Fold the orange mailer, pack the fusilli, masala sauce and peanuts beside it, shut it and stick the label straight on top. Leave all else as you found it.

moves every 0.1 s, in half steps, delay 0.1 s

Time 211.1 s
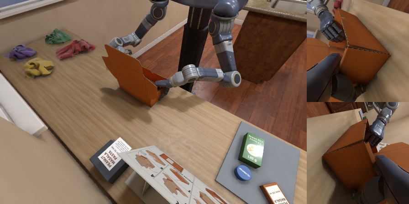C553 R457654415488584447581478446013t513528623i521555624m504556624r488556621l472557609e458643522 L503655379464586463577505436003t515469624i520451624m502450625r488449621l471449610e607640397

Rt503510498i500498499m500500501r500499500
Rt503511497m500499500
Rt504521494i500493497m500497499r500498500
R498524494t505522493
R498522494498496501500t505526492i499489497m500494498r500497499l501496500
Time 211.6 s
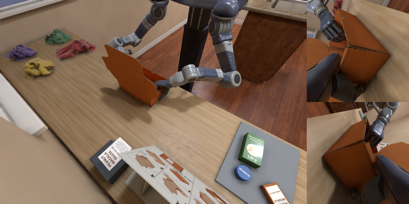C553 R457654415488584447581478446012t512528623i521555623m504555624r487555621l472557609e458642522 L503655379464586463577505436003t515469624i520451624m502450625r488449621l471449610e607640397

R498520494499498502500t505526491i499489496m500494498
R498518494t505527491i499489496r501497499
R498516494496498501500t505527490l501498499
R500514494498498501500t506528490i500490496m501495498
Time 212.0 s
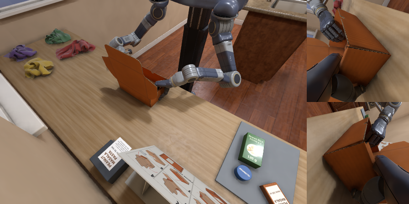C553 R457654415486585449581481445007t513530623i520552623m504552623r488553621l472554610e457642522 L503655379464586464577505436003t515469624i520451624m502450625r488449621l471449610e607640397

R500512494498500501500t506529489i500490495
R500510494t506529488i499489495r500498499
R500508494t506530488r500497499
R500512494t506530487i499489495m500495497
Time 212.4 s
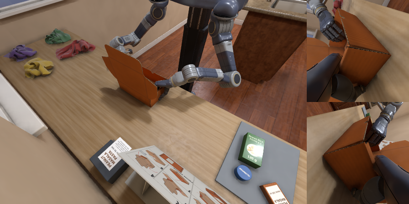C553 R456654415484585450581482444005t513531623i520551623m505552624r488553621l473555609e457642522 L503655378464586464577505436003t515469624i520451624m502450625r488449621l471449610e607640397

R502516493t506531486i500488494l500498499
R500518494t506532486
R501522496t506533485i499488494m500495497r500497499
Rt507534484m500494497
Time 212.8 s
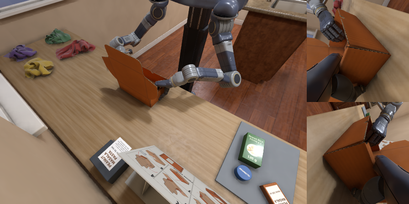C553 R456654415484585450581482444004t513532623i521550623m505551623r488552621l472554609e457642522 L503655378464586463577505436003t515469624i520451624m502450625r488449621l471449610e607640397

R500522494i499487493
Rt507535483r501496498
R500522494496496499500i500486493
Rt506528489i502489495m500495498r501497499 Lt506466486i499513493m503509495r500502499l501502499
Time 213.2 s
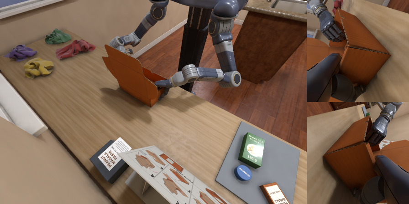C553 R456654415484585451581483443004t512532623i517550622m504551623r488552621l472554609e457642521 L503655378464586463577505436003t515469624i520451624m502450625r488449621l471449610e607640397

Rt502510497i501496498m500498499r500499500l500499500 L501512489507504504500t502488497i500504498m501503499r500501500l500501500
R499524496t500499500i499501500m500501500r499501500l500501500 L501510483511508509500t499501500i500499500m499499500r500499500l500499500
Rt500498500i499502500m500502500r499502500l500502500 L503510482512508513500t499502500i498498501m499498500r500498500l499498500
R496526495t501498500i499504500m500504500r500504500 L503506482510508514500t499503499i500497500m499497499r500496500l499497500
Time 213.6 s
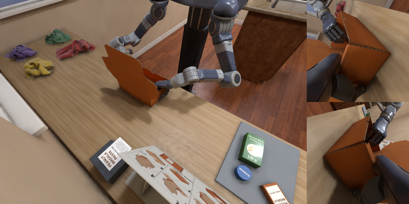C553 R457654415484585450581482444007t511529623i519551623m504552623r487553621l472555609e457642521 L503655378458586470573512433006t516470624i522449624m502449626r488448622l472448610e608641398

R497528497t501498500i499504500m500505500r500505500l500505500 L502506485507506510500t499503499i500496500m499496499r500496500l498497500
R495530497t502496500i500511501m500511501r500509500l500511500 L504506486504502505500t499508500i499487501m499486500r499488500l500484499
R495532497t503496501i501511502m500511502r500510501 Lt499506500i499488501m501487501r500489501l500487499
R493536498t503498501i502509502r500509501l500509500 Lt500502500i500490501m501491500r500492500l501491499
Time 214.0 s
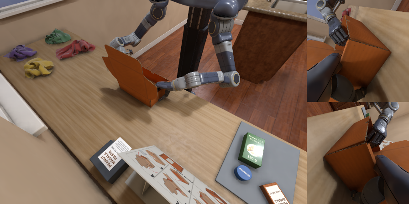C553 R457655415485586451581481444020t513525623i518559623m504561624r487560621l472563609e457642521 L503655378454585474571517432022t515477624i521440625m501440625r487439621l471438610e608642398

R493538498t502502501 Lt500496500m502496500r501496500l501496500
R493540498i502502501 Lm502498500
R491542499t501503500m500501500 Lt500496500
Rt501503500 Lm501500500r500499500
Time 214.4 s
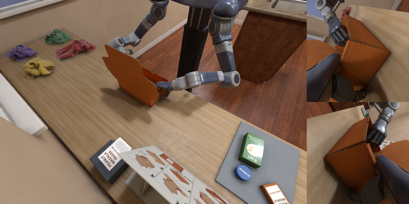C553 R457655415486586452580481443026t514525624i521566625m504566625r487567622l472569609e457642521 L503655378454585474571517432026t515474624i521434625m504433625r488433622l473431610e608642398

Rt502502500
R491540497t502502501 L503510489
R491528497 L503516491
R491514499t503502500 L503524491
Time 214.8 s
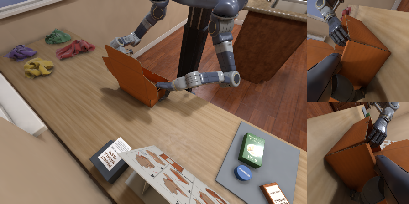C553 R457655415485587452580482443025t514527625i521566625m504567625r487567622l472570609e456642521 L503655378454585474571518432025t515473624i521434625m504433625r488433622l473431610e608642399

R491510497 L503532491
R491508499 L503538491
R493508498 L503540489
R493508498 L503540489t502500501
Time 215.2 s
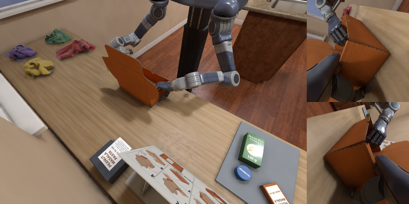C553 R457654415484585451581482444025t517527625i521567626m504567625r487567622l472570609e457642521 L503656378455586475572518433025t513473624i521434625m504433625r488433622l473431610e608642399

Rt499500500 L503540489t503500501
L503538489
R493510498 L503526489t504501501
L503514489t505501501
Rt499500499 L501512489
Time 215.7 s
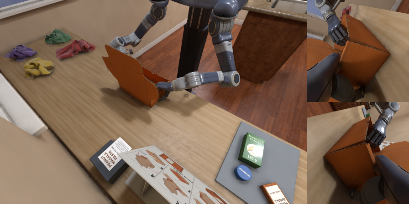C553 R457654415484585450581482444025t516527625i521567626m504567625r487567622l472570609e457642521 L503655378456586475572517433024t513472624i521433625m504433625r488433622l473431610e607642398

hold
Rt498500500 L503512491t504502500
Rt499500500i500498499
R494506500t500495500i500503499m500505500r500505500l500505500 L503510491t503506500i500496500m500496500r500496500l500496499e506500505
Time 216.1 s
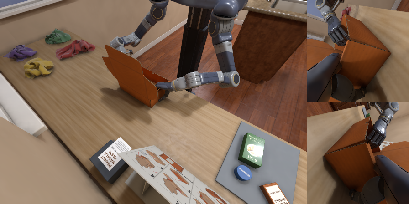C553 R457654415484585450581482444026t515527624i521567626m504567625r487567622l472570609e457642521 L503655377455585474571517432025t515473624i521433625m504433625r488433622l473431610e608642399

R494486500t500492500i500508499m500508500r500508500l500508500 L504492493t503511500i500492500m500492500r500492500l500491500
R494460500i499509499e479480500 L506468492t502512500i500492500l500492500
R497428503498500501500t500496500i499506499m500504500 L505432494501502502500t499507500
R500406508500504500500i499503500 L505406503500498500500t497500500
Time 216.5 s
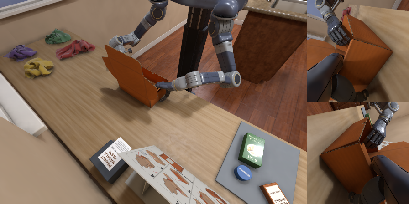C553 R456649414484585450581482444041t514520624i521577625m504574625r487575622l472577609e453638521 L503650376454585474571518432043t518483624i521426625m504426625r488425622l473423610e608638394

R504400520505510494500 L514400510504492499500
R507408529507518489500i501498501 L525404513510484497500e508452464
R507426538508522485500i501497501 L533420513515478495500
R506444542507526483500e486474521 L540438515520474496500
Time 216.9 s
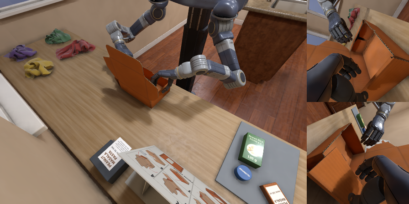C553 R456628419484588455574481436043t515519624i521577625m504575625r487575622l472577609e446629521 L507629377458587474577519439042t515482624i521425625m504425625r488425622l473422609e609629387

R507452544509526481500i500498500e489476524 L543448516522472496500
R507454544509526481500 L543452516522472496500
R507456544509526481500 L541456517524474495500
R508458541509526481500 L541456517524474495500
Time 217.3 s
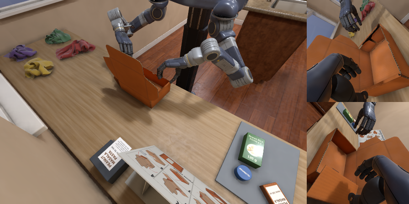C553 R458617429488592463557476421041t515519624i521575625m504575625r487575622l472577609e443624526 L516618381466592481589524460042t515482624i521425625m504425625r488425622l473422609e614624386

R506460540509526481500 L541458517522474496500
R505464536507522483500 L538462514518476497500
R505478524505514490500 L522476510510486497500
hold
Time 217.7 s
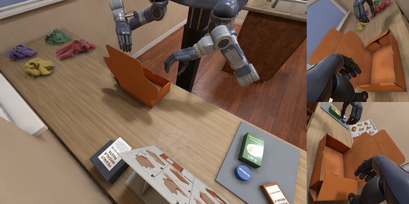C553 R459609437495595470538474411041t515519624i521575625m504575625r487575622l472577609e442620529 L525609384472595489595526481042t515482624i521425625m504425625r488425622l473422609e618620385

hold
hold
hold
L502500501
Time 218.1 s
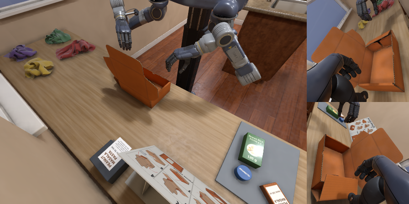C553 R459609437495596471537475411041t515519624i521575625m504575625r487575622l472577609e442620529 L525609384472596489595525481042t515482624i521425625m504425625r488425622l473422609e618620385

R501498504
R500498506
hold
hold
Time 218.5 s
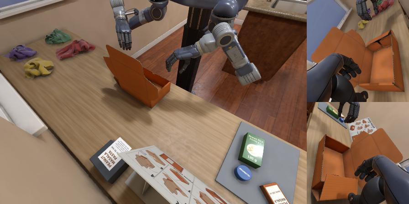C553 R459609438495595471537474411041t515519624i521575625m504575625r487575622l472577609e442620530 L525609384472596489595525481042t515482624i521425625m504425625r488425622l473422609e618620385

hold
R494508495493490492500t500492500i500508500m500508500r500508500l500507500 L486516496492510500500t500492500i500507500m500507500r500505500l500506500
R486518490487480483500t500484500i500516500m500517500r500516500l500515499 L471532488483518499500t500495500i500502500m500501500r500506500e485508498
R481522487483476480500t500477500i500523500m500523500r500521499l500520496 L462540484479522498500t501482496i499509498m500504499r500506500l500506500e482508497
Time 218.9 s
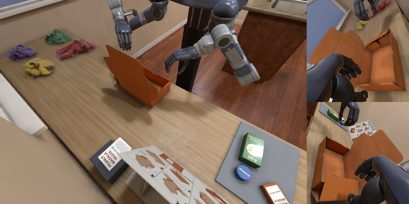C553 R458611437503594466542468415056t515512624i521583626m504583625r487583622l472585609e445625529 L522613382472595485593524473033t515477624i521429625m504429625r488429622l473427610e616621385

R481522487483476480500t500481500i500518500m500518500r500516499l500515495 L462542486477524499500t500496500i500505500m500505500r500505500l500504500
R482520489484478482500r500511500l500508496 L464542486477524499500t499498500i500503500m500504500r500504500l500505500
R484520488484478482500 L464540486477524501500t499502502i500502501m500504501r500503500
R484522488484478482500 L464540486479524500500t500492498i500504499m500502499
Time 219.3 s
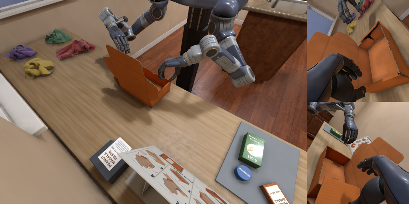C553 R455614434521588458549453427093t515493624i521601626m504600625r487600622l473598606e449632526 L514621379470592476588517455024t515471624i521433625m504433625r488434622l473432610e613623384

R483522486484478482500e506514477 L464542484479522498500t502476492i500512497m500506498
R483526486484476482500 L466552485479522498500t500496499i500502500m500502500
R485532486486476481500 L471560488481520500500t501493498i500504499m500504500
R491548484487480483500 L481562493487512500500t499515505i500494502m500498501e496524514
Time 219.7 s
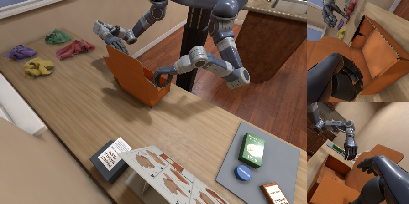C553 R451621430544577453553436445093t515493624i521601626m504601625r487602622l473597606e451636519 L505633375465588467578507437006t516460621i521440624m504437625r488435622l473433610e607627385

R497564482490484486500 L491560499494506502500e504526520
R504570486493490492500 L500558500
R507564489 L501574498499500498500t504512503
R503542489 L494590494t510515505
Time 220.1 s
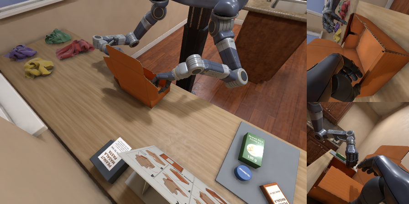C553 R453634428553570452553429454093t515493624i521601626m504601625r487602622l473597606e455641515 L505641376462584463576506435010t500461619i521435625m504435625r488435622l473433610e608632389

R497518490 L489596493t518517507
L494540495t505502501
Lt499497499
hold
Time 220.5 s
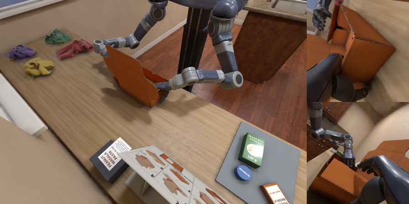C553 R452637426553571453552429453093t515493624i521601626m504601625r487602622l473597606e456642515 L503654374464586465576505435024t517474625i521435625m504435625r488435622l473433610e608637393

hold
hold
hold
R499500498
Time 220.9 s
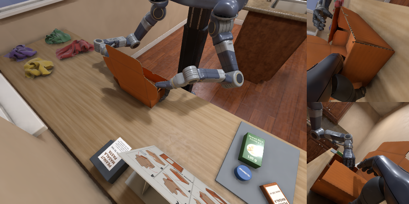C553 R452637426553571453553429453093t515493624i521601626m504601625r487602622l473597606e456642515 L503654375464586465576505435021t515472624i521435625m504435625r488435622l473433610e608637393

R499500498 L502498499
hold
hold
R514508490t500503500i500498500m500498500r500498500l500496502 L502512499t500498500i500503500m500502500r500503500l500503500
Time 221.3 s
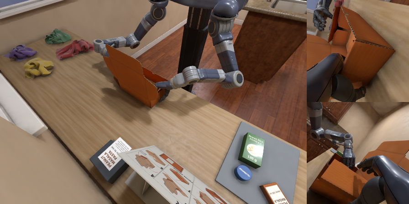C553 R452637426553571453553429453093t515493624i521601626m504601625r487602622l473597606e456642515 L503654374464586465576505435021t515472624i521435625m504435625r488435622l473433610e608637393

R524516482t500511500i500489500m500489500r500490500l500489503 L502524501t500496500i500505500m500505500r500505500l500506500
R521512487t500512500i500489500m500488500r500489500l500488503 L502518501t500496500i500505500r500505500
R511504495t500511500i500490500m500488500r500489500e496498501 Lt500496500i501505500m500505500r500505500l500506500
R510494491504500505500t500511500i500490500m500489500r500489500l499496500 Lt500496500i501506500m500505500r500505500l500506500
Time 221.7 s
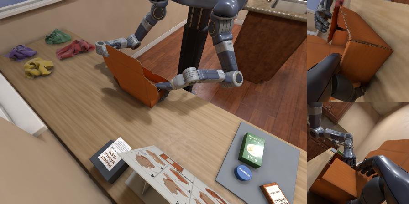C553 R455639423553571453553429453070t515504624i521589626m504589625r487590622l473585609e457643514 L503655375462586465576507435014t515468624i520439626m504440625r488440622l473439610e608638395

R516486485509500510500t500504500i500499500m500501500r500495500l499502500 Lt500501500i501506500m500505500r500505500l500506500
R525484480513500515500t501516499i500495500m500500499 Li501507500m500505500r500505500l500506500
R528484477516500518500t502530495i500489499m500497499l500503500 Li501509499m500505500r500505500
R532486474520500523500t503540490i499481498m500491498 Lt500498500m500503500r500505500l500501499
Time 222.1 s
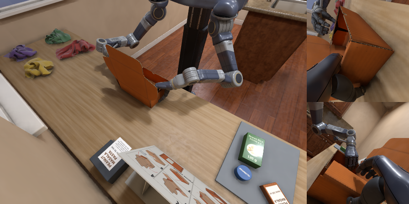C553 R459637420545580460560440447048t516520624i521581626m504585625r487585622l472587609e453639513 L503655375462586465576507435011t515470625i520443627m504446625r488446622l472446610e608638395

R536492472523500527500t502527493i499488498m500493499 Lt501482495i500511495m500503498r500504499l500502499
R537496470523502528500t499478503i500507500m500499501r500496500l500496500 Lt504466486i499517492m500506496l500502499
R537502470522500525500t498470504 Lt506453476i499521488m501508494
R517514488515498516500t498473502e481474487 Li499516491r501505497
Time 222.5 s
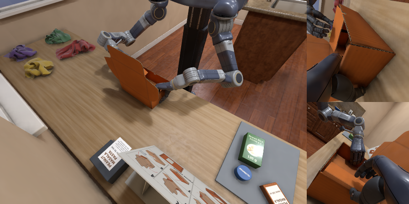C553 R465635415527593475569463438044t516519623i521578625m504580625r487582622l472584609e446631508 L504655374463586464576506436004t513469624i519451623m504450623r488449622l472448609e609638395

R491530511t498480500l500499500 Lt507456478i500517491m501507496r501507497
R483520513500498500500 Lt507457478r501505498
R492504509t499498500
R499498502500500500500t501514501i500493500m500497500
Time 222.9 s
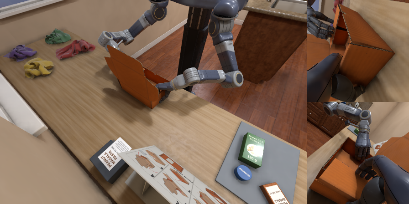C553 R464639416525595478571467438066t514500624i521580625m504580625r487581622l472583609e446631509 L504655374463586464576506436004t514469624i520451623m505450623r488449622l473448609e609638395

Rt502535497i500484498m500492498
R500500500501500502500t504549490i500477495m500488497r500494500l500494500
R500506500499500509500
R501512498496500516500t503531488i499481495m501485498r500490500l500490500
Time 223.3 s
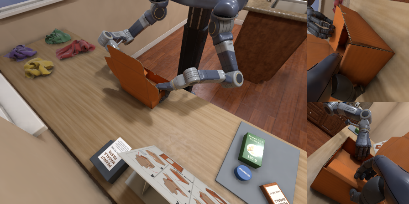C553 R463640417521595478572470437018t516532621i521562622m504569623r487577622l473578609e446630509 L504655374463586464576505435004t514469624i520451623m505450623r488449622l473448609e609638395

R503516495491500519500i499483495m501487498r500485500l500486500
R502520493488500522500t502525489i499483495m500488498r500486500l500486500
R501524491483500520500t502526489i500483494m500492499r500488499l500488500
R501528489479500519500t503525489
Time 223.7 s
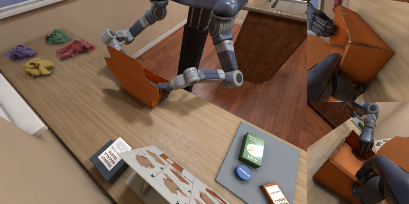C553 R461642417508596472575476439004t517538619i520556622m504558621r487562622l472564609e447632511 L504655373464586464576505436004t514469624i520451623m505450623r488449622l473448609e609638395

R497536489478500517500t503524490m500494499
R494544487477498515500t502520492i499486495r501495498e533536526
R494546487479498513500t501515495i499488496m500495499
R492544488481498512500t500509498i499491497m500497499r501496499
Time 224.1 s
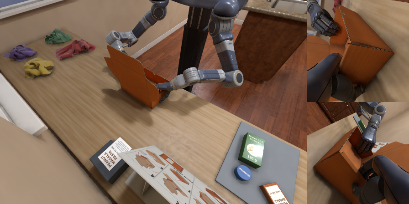C553 R460645416497589455579475444003t517540619i521557624m504558623r487559621l472560609e452638517 L504655373463586463576505436004t514469624i520451623m505450623r488449622l472448609e608638394

R491544490484498509500t500503500i500494498m500499500r500498499l500498499
R491542490486498508500t500499501i500497499m500501500l501497499
R490540488t500497502i500499500r500499500l501498499
R492538488t500496502i500501501m500502501r500501501l501499500
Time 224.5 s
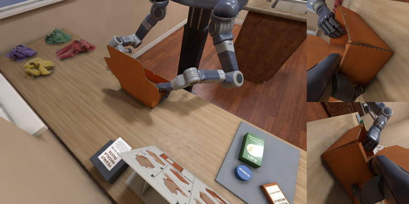C553 R458652414491583444582474449008t516535622i521557624m504559624r487558621l472560609e460645520 L504655373463586464576506436003t514469624i520451623m505450623r488449622l472448609e609638394

R494534494502502501500t500496501i500502501
R495530497504502505500t501498500r500499500l499501500
R495530497t500496501i500501500m500501500l500499500
hold
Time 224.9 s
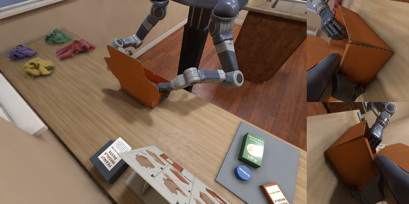C553 R458654413490584446581475447015t516530623i521559625m504560625r487559622l472561609e460645519 L504655373463586464576505435003t514469624i520451624m505450623r488449622l472448609e608638394

Rt499501502i500504501m500503501r500506500l500504500
Ri500505501m500502501
Rt500504500i500502500m500497500r500496500l501500500
R493526498t500507500m500495500r500495500l500499500
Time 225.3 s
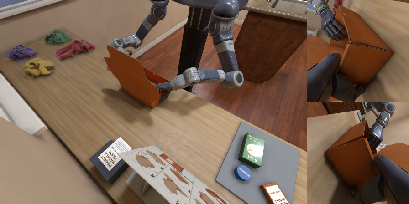C553 R458654413491584447581475447017t515531625i521563625m504562625r487562622l472564609e460645519 L504655373463586464576505435003t514469624i520451624m505450623r488449622l472448609e608638394

R493524498498502507500t500507500m500495500r500494500l500499500
R493522496t500501500i500501500m500495500r500499500l500501500
R493520498499502509500t501509497i500497499m500498499r501497499l500499500
R493518498500502508500t503525489i499489496m500494496r501495498
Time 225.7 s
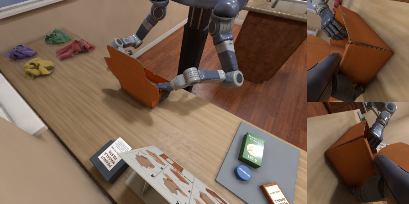C553 R458654414489584447581476446012t515533625i521562625m504558626r487559622l473563609e460645519 L504655373463586464576505436003t514469624i520451624m505450623r488449622l472448609e608638394

R495516497500502508500t505538480i499481493m501490494r501493497l500498499
R495514497500504508500t505540478i499482493m501488494l500497499
R495512497500504508500
R497510497
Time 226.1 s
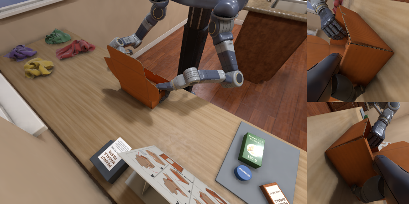C553 R458654414486585450581480445004t515538623i520557624m504557625r487558622l472561609e459644519 L504655373463586464576505436003t514469624i520451624m505450623r488449622l472448609e608638394

R497508497i500484493m500489495
R497512497l501498500
R497516497
R497520497
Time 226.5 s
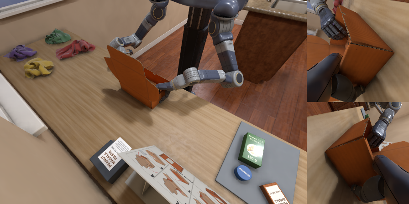C553 R458654414486585449581481445004t516538623i522557624m504557625r487558622l473561609e459644519 L504655373463586464576505436003t514469624i520451624m505450623r488449622l472448609e608638394

R497522497
R497524497
hold
hold
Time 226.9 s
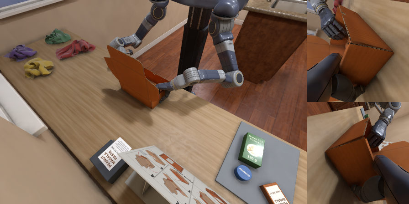C553 R458654414486585449581480444004t515538623i522557624m504557625r487558622l473561609e459644519 L504655373463586464576505436003t514469624i520451624m505450623r488449622l472448609e608638394

R502524493t502520492i499492497m501494498r500497499l500499500 L502510499507506504500t503476492i500509496m500504498r500503499
R507524489t501500500i500499500m500499500r500499500l500499500 L508508493511510509500t500499500i500501500m500501500r500501500l500501500
R507526489t500499500i500502500m500502500r500502500l500502500 L510506493512512513500t500502500i500499500m500499500r500499500l500499500
R506528492t500498500i500503500m500503500r500503500l500503500 L508506491512512513500t500503500i500498500m500497500r500497500l499498500
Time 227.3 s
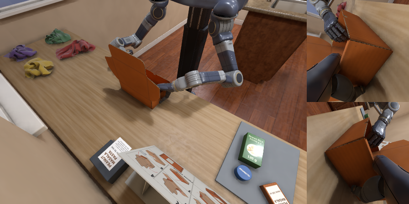C553 R458654414486585449580480444007t515535624i522557624m504558625r487559622l473562609e459644519 L504655374456585471571514431007t513471625i520449624m505449624r488448622l472447609e609639396

R504530493499502504500t500498499i500504500m500504500r500504500l500505500 Lt501503499i500497499m500496499r500495500l500497500
R504532493t500492500i500509501m500508500r500508500l500507500 L506506492504502505500t501505499i500490500m500490500r501492499l500489500
R502536493t501492500i500511501l500505500e515510508 Li500487501m500488501r500488500l500487500e507500502
R499538496t500494501i499512501 Lt501502500i501489502m499490502r500491500
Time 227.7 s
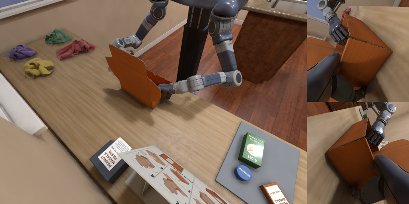C553 R459655413487585449580478444022t515529624i522566625m504565625r487566622l473569609e460644519 L505655373453585475570518431021t514476624i520440624m505439624r488440621l472437609e610639396

R497540497i499506501 Lt501498500i501493501r499493500l500494500
R497542497 Lm499498501
R496544495i499500500 Lt500497500r500498500
R496544495 Lm500499500l500499500
R497502497500500500500t501499500m500501500r500501500l500501500 L497502497500500500500
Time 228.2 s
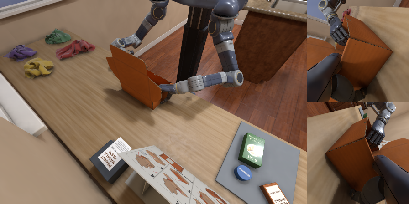C553 R459655413488586450579479443028t514527624i521572625m504567625r487568622l473569609e459644519 L505655373453585476570519431026t515475624i521434625m504434625r487433622l472431609e610639396

hold
Rt501499500i500499500m500501500 L499502498t500498500
Ri500496500
Rt500499500
